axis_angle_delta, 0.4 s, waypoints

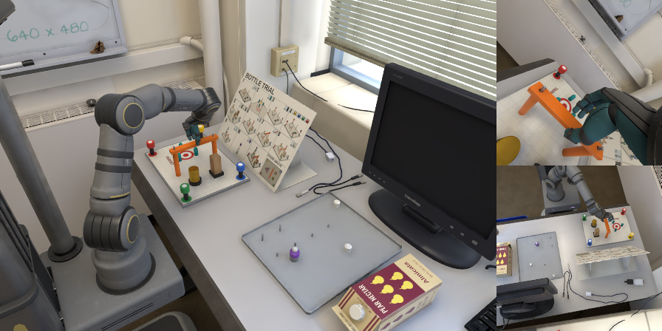R 419 321 874, 0 0 -100, -1 100 0, 29, tips 12 19 105, 20 60 106, 5 60 105. Base. Camera 18 -670 1541, 43 68 -60, 84 -54 -1

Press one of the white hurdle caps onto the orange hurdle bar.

position: 4.7 -14.0 1.0; rotation: 0.01 0.01 -1.00 25.5; gripper: 3.2; thumb: 0.0 -0.2 0.0; index: 0.0 0.2 0.0; middle: 0.0 0.2 0.0
base: 0.0 0.0 0.0
